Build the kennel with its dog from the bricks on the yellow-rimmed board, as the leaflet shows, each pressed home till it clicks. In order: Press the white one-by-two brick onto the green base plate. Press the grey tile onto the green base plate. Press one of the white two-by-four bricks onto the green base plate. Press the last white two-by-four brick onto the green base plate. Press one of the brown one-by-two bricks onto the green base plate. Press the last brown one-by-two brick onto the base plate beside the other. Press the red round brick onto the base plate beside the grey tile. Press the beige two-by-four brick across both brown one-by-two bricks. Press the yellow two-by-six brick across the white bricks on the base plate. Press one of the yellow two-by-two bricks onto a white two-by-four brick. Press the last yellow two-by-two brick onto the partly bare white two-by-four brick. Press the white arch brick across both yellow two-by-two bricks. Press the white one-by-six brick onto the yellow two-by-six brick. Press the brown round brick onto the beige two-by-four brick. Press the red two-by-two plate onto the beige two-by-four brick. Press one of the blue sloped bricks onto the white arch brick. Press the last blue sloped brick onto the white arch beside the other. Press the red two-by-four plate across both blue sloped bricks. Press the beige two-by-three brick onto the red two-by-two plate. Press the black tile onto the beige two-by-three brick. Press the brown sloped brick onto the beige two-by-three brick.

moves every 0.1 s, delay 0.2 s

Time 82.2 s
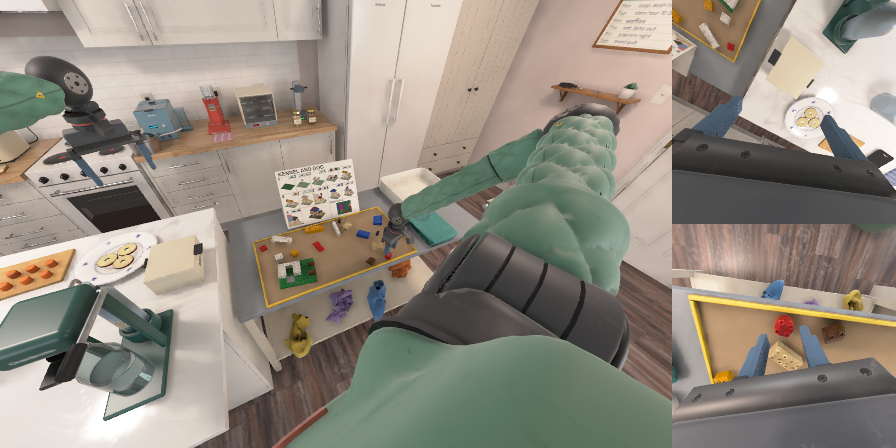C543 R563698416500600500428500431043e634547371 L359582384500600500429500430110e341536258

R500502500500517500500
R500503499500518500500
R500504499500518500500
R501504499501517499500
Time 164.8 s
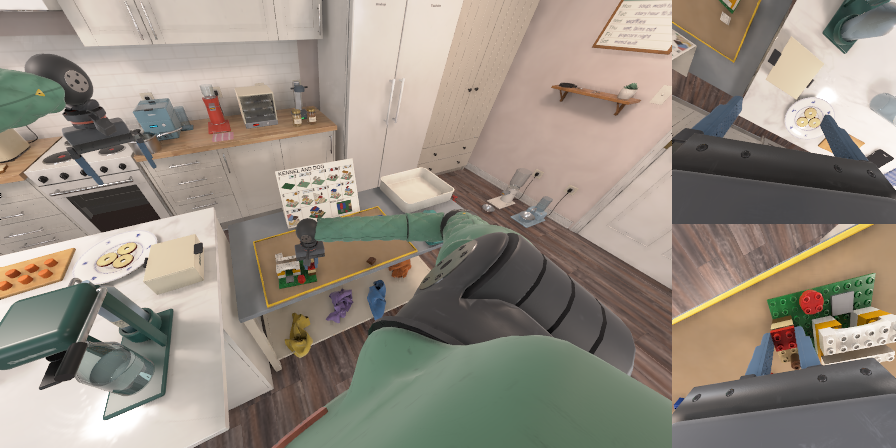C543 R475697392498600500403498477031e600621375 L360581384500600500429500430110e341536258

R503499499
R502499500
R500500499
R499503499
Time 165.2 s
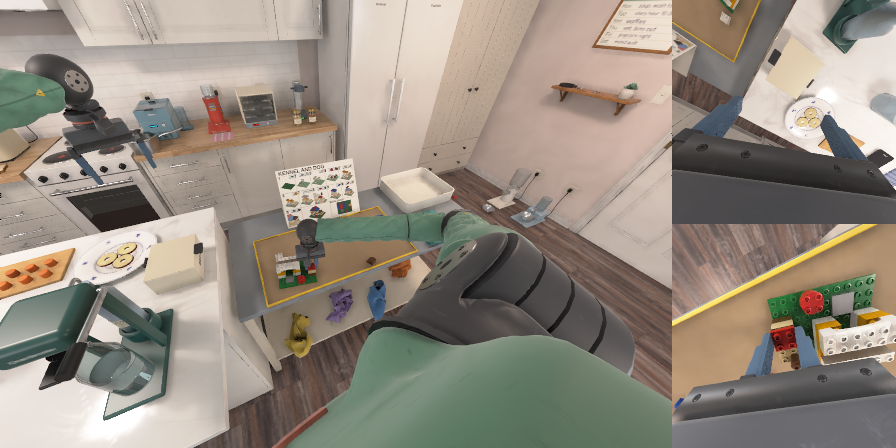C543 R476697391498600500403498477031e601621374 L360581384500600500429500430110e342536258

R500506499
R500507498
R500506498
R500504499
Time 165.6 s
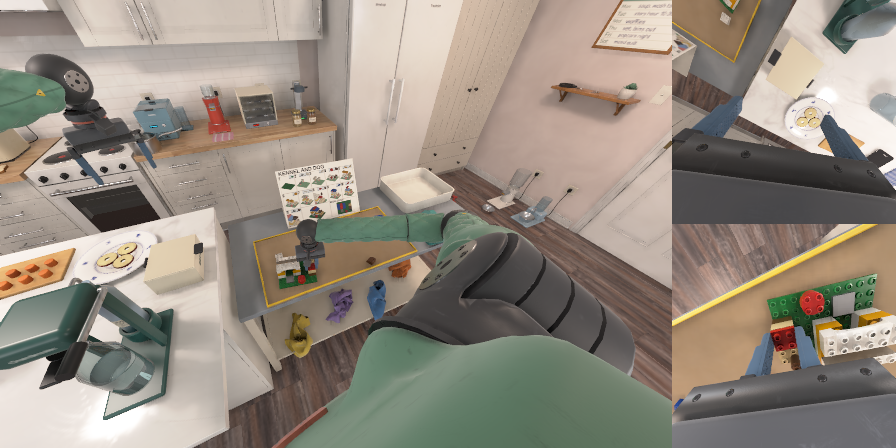C543 R475698392498600500403498477031e600622374 L360581384500600500429500430110e341536259

R500502499
R500500499
R500498499
hold
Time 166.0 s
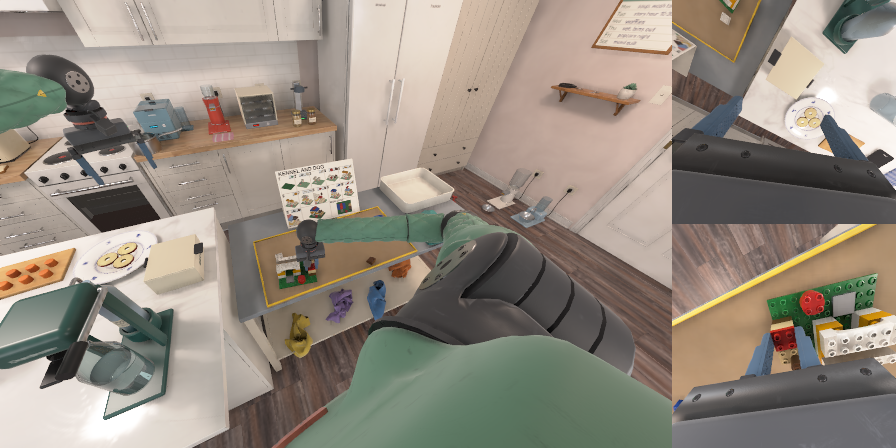C543 R475698392498600500403498477031e600622375 L360581385500600500429500430110e341536259

hold
hold
R500498499500500499510
R500498499500500499507
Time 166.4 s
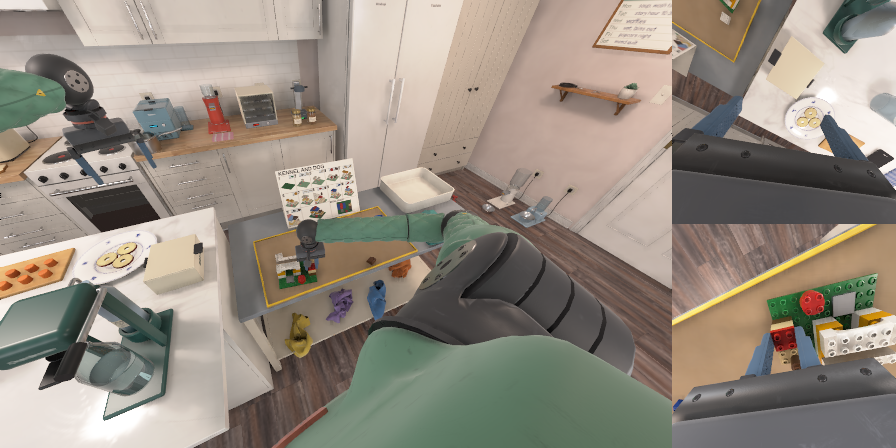C543 R475698391498600500403498477031e601621374 L360581384500600500429500430110e341536258

hold
hold
R500491499e495498504
R500477499
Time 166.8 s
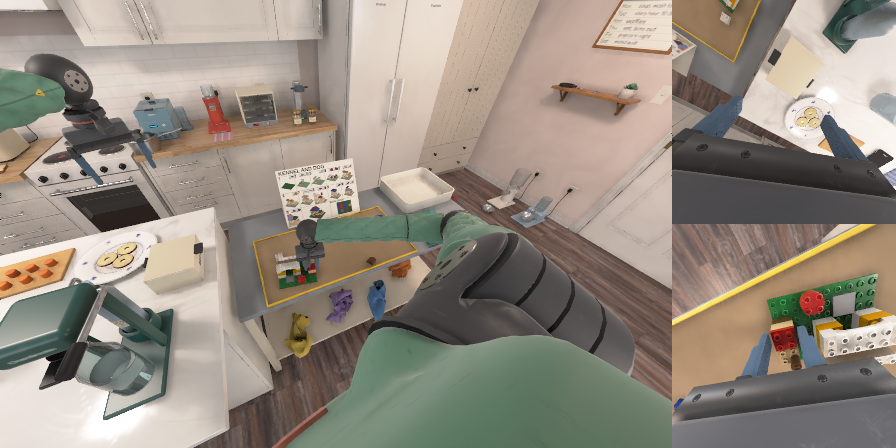C543 R475698392498600500403499477038e600622374 L360581384500600500429500430110e341536258

R508469507500498500500
R523471521500494500500
R535480534500490500509
R540488539500487500500
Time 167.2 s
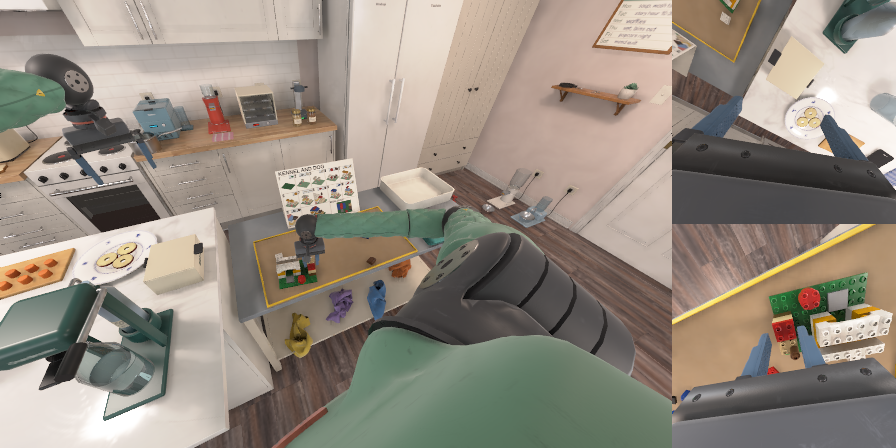C543 R477690393499600500403499476038e602617376 L360581384500600500429500430110e342536258

R541494540500485500519
R540496539500484500500
R539497539500484500510
R539498539500484499500
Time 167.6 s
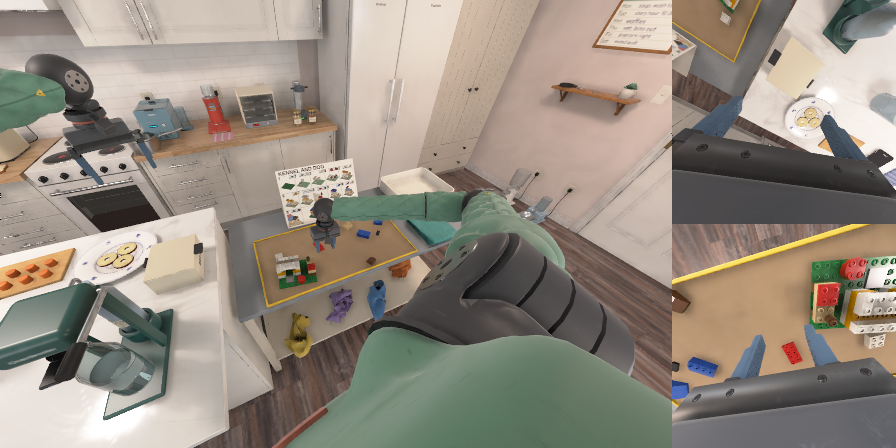C543 R494685411498600499410498456057e615598377 L360581384500600500429500430110e341536258

R541498540501484499509
R541498539501484500500
R542498540501484500500
R541498540500484500500
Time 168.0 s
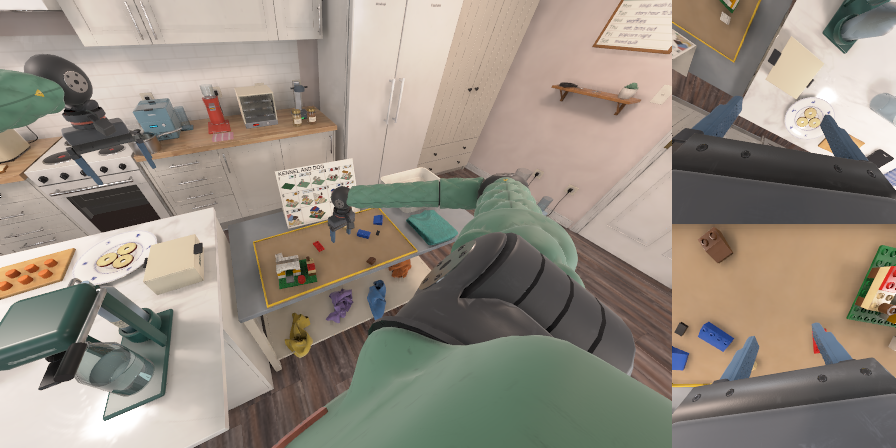C543 R511685428499600499423499436076e622587377 L360581384500600500429500430110e341536258

R540498539500484500500
R540498539501484499500
R540498539501485499500
R541498540501484500500
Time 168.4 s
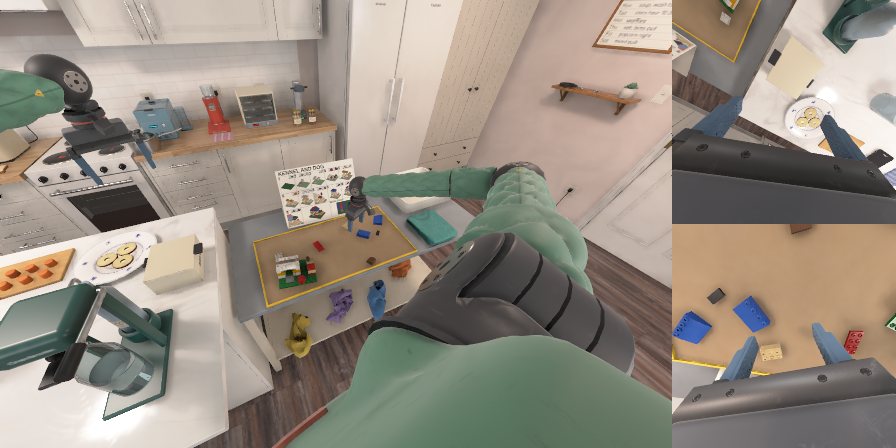C543 R528685446499600499441498420076e624581376 L360581384500600500429500430110e341536258

R540501539501484500500
R541504539501484499500
R538509536501484500500
R534515532501485500500e484524505
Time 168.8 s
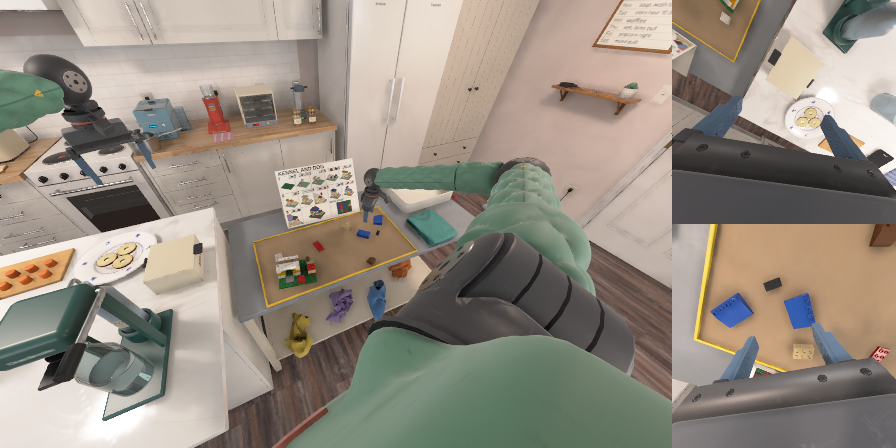C543 R546686464500600499461499408076e624580376 L360581384500600500429500430110e341536257

R525519524501488499500
R514519514501492499500
R505516504501495500500
R501509499
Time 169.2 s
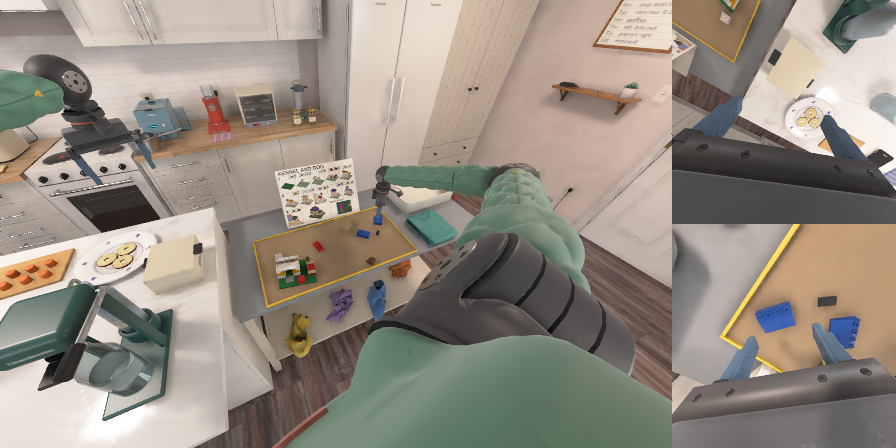C543 R558693477500600499480499402076e620587377 L360581384500600500429500430110e340536257

R500503498
hold
hold
hold
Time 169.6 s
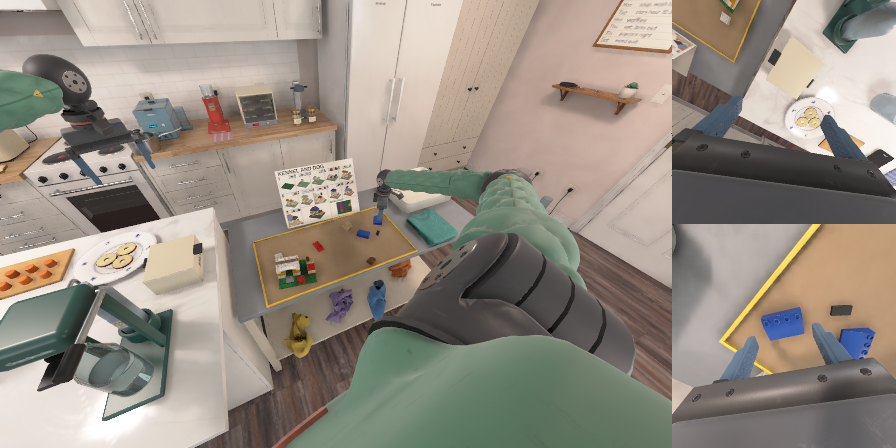C543 R559697477500600500483500401076e620588377 L360581384500600500429500430110e341536257

R500511499
R500524499
R500527498
R501519499
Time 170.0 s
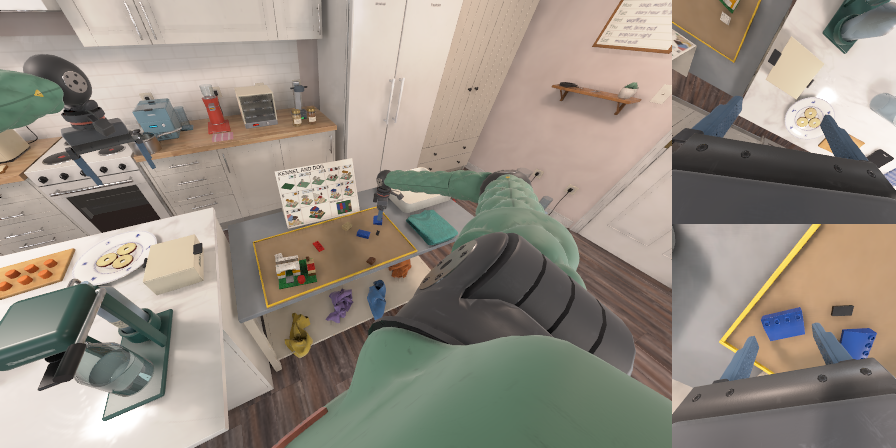C543 R559699478500600500483500401076e619590377 L360581384500600500429500430110e341536257

R501509499
hold
hold
R501497498500500500460
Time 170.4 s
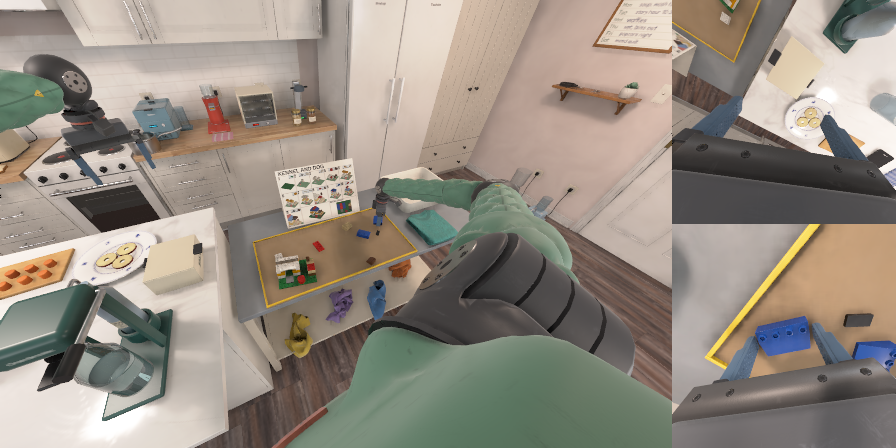C543 R559709477500600500483500401076e616596377 L360581384500600500429500430110e341536257

R501498498500500500460
R500498499500500500460
R500498499501500500490
R500498499501500500490
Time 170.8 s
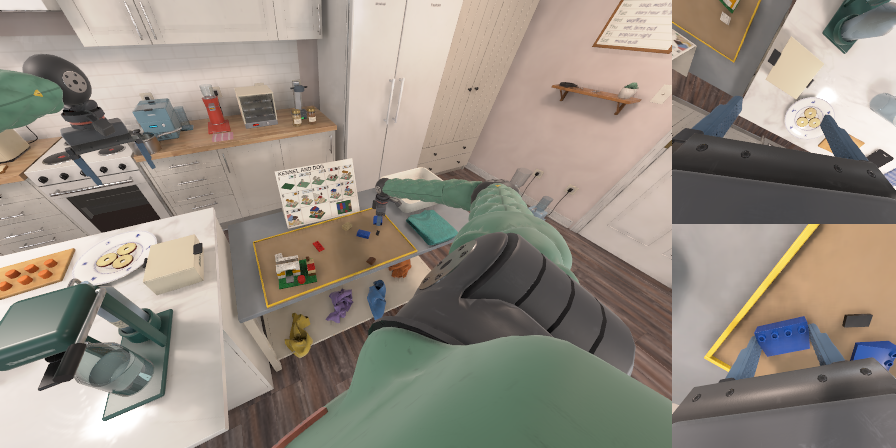C543 R559708477500600500483500401063e616596377 L360581384500600500429500430110e341536257

R501498498500500500490
hold
hold
hold
hold
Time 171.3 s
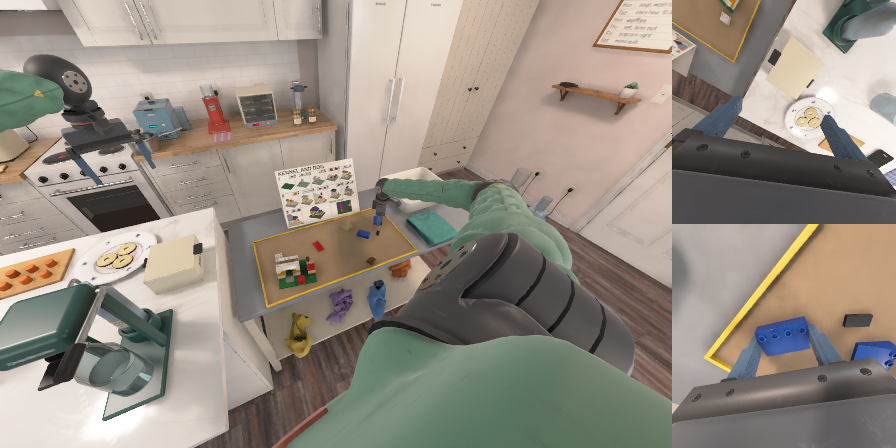C543 R559709477500600500483500401063e616596377 L360581384500600500429500430110e341536257

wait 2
R500484499
R499470498
R495457494
R487453488500498500500
R476457481500497500500
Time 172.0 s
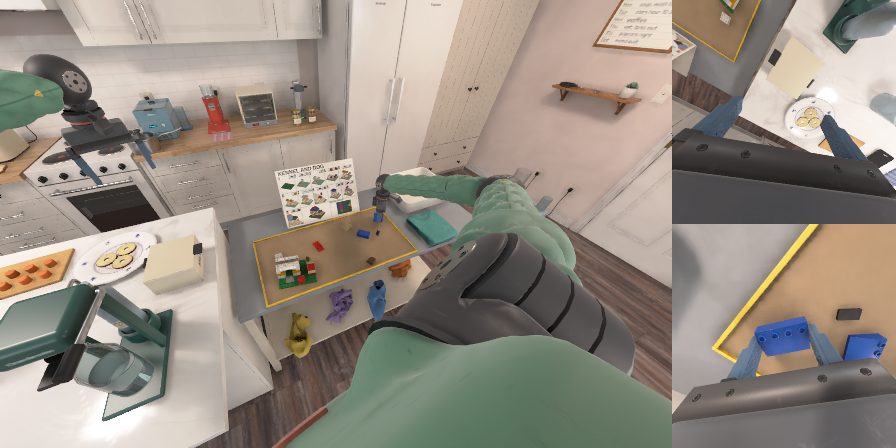C543 R559701477500600500483500401063e618593377 L360581384500600500429500430110e341536257

R466468474500497500500
R459479470500496500500
R458487469500496500500
R457492468500496500500
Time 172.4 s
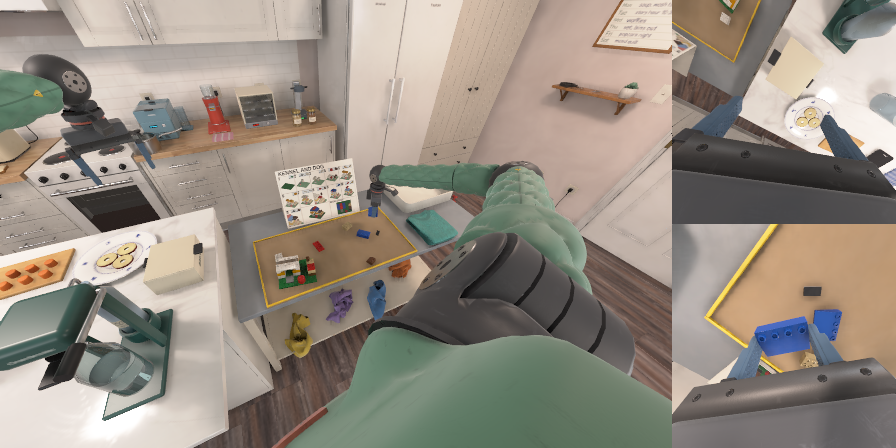C543 R545685467500600500488501401063e623582377 L360581384500600500429500430110e341536258

R458495467500495500500e486516506
R457497467499495500500
R455497466500496501500
R456498466500496501500
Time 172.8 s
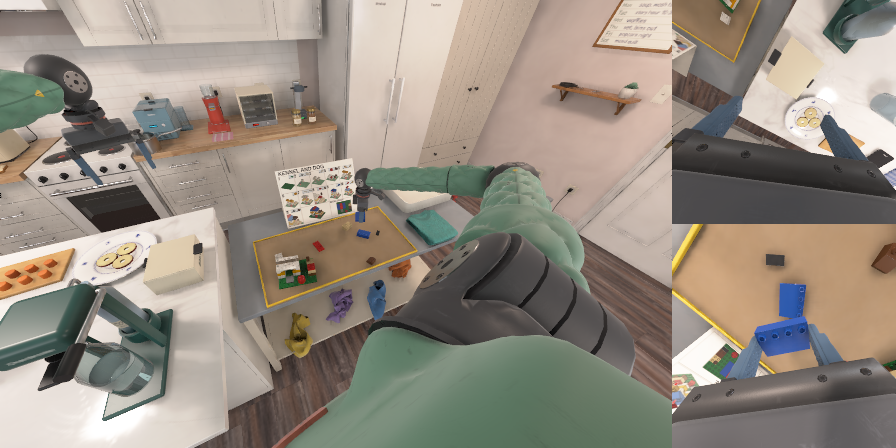C543 R529684455501600501494501400063e622583377 L360581384500600500429500430110e341536257

R458497467500496500500
R456498466500495500500
R456499467500495500500
R456499467500496500500
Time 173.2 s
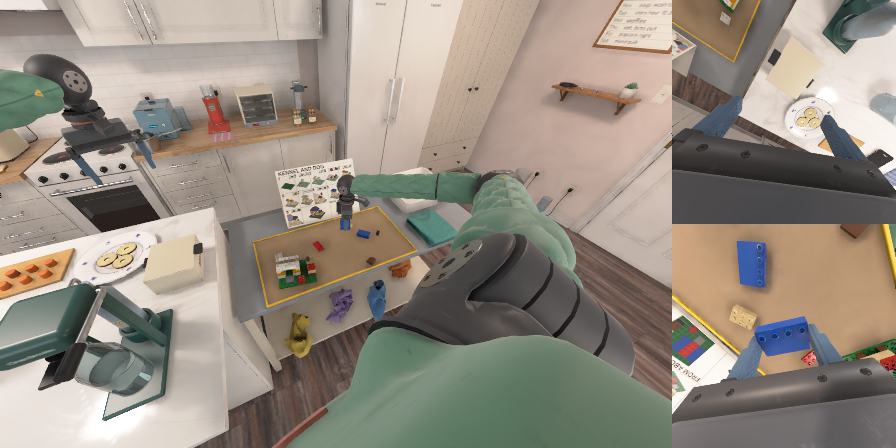C543 R511683442500600500500500400063e617590379 L360581384500600500429500430110e341536257

R456499466500496500500
R457498467500496500500
R456498466499496500500
R456498466500496500500
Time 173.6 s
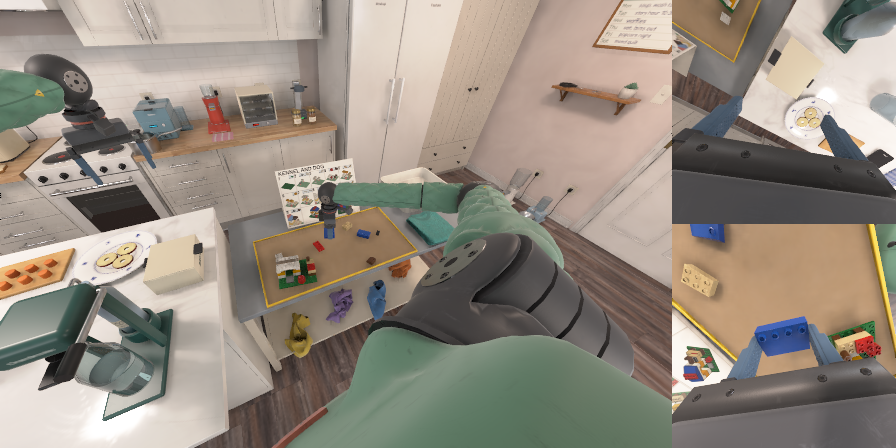C543 R490683426500600500507500400063e606602381 L360581384500600500429500430110e341536258

R457498467500495500500
R457498467500495500500
R457499467500496500500e461525504
R456500466500496500500
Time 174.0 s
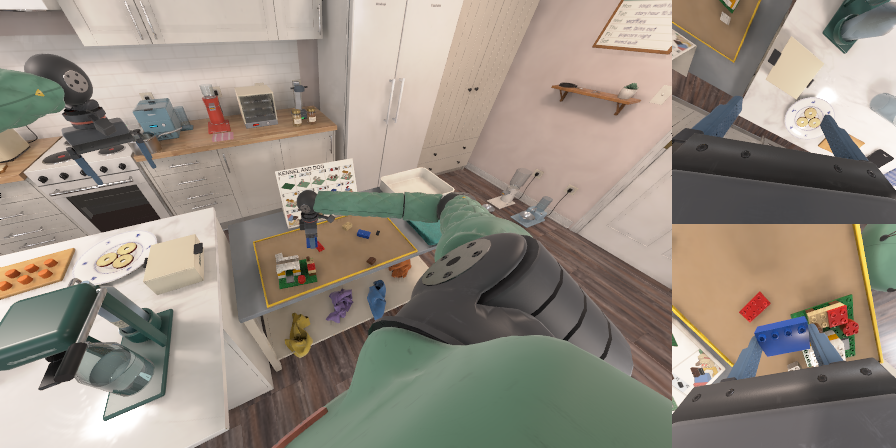C543 R471683413500600500514500401063e594613383 L360581384500600500429500430110e341536258

R457502467500496501500
R460505468500496501500
R466506474500497500500
R474508480500497500500
